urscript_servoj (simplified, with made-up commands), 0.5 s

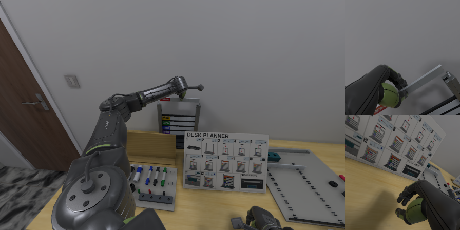R joints 70 22 -101 112 28 -70 79, 411 31 82, 0 1 -100, 91 42 1, 11, tips 15 34 125, 24 60 125, 6 60 125, -10 40 66, -21 39 60. L joints 91 73 -82 82 37 -68 64, 566 613 348, 24 29 -93, -61 -70 -38, 0, tips 15 -40 123, 24 -53 125, 6 -53 125, -10 -43 56, -22 -41 51. Torso joints 464. Base. Head 52 32. Camera 78 74 675, 52 67 -53, 79 -61 0
right: servoj([1.2147, 0.3801, -1.7632, 1.9531, 0.4865, -1.2149, 1.3776])
right: rq_move(225)
right: set_thumb([0.015, 0.034, 0.125])
right: set_index([0.024, 0.060, 0.125])
right: set_middle([0.006, 0.060, 0.125])
right: set_ring([-0.010, 0.040, 0.066])
right: set_little([-0.021, 0.039, 0.060])
left: servoj([1.5912, 1.2702, -1.4335, 1.4261, 0.6508, -1.1947, 1.1165])
left: rq_move(255)
left: set_thumb([0.015, -0.040, 0.123])
left: set_index([0.024, -0.053, 0.125])
left: set_middle([0.006, -0.053, 0.125])
left: set_ring([-0.010, -0.043, 0.056])
left: set_little([-0.022, -0.041, 0.051])
set_torso([0.464])
set_base([0.000, 0.000, 0.0000])
set_head([0.9146, 0.5528])

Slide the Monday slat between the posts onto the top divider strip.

right: servoj([1.2135, 0.3790, -1.7639, 1.9528, 0.4848, -1.2157, 1.3786])
right: set_thumb([0.015, 0.033, 0.125])
left: servoj([1.5460, 1.3112, -1.4509, 1.5216, 0.5104, -1.1682, 1.2394])
left: set_thumb([0.024, -0.087, 0.089])
left: set_index([0.017, -0.026, 0.109])
left: set_middle([0.004, -0.028, 0.108])
left: set_ring([-0.010, -0.042, 0.057])
left: set_little([-0.021, -0.041, 0.052])
set_base([0.000, 0.000, 0.0002])
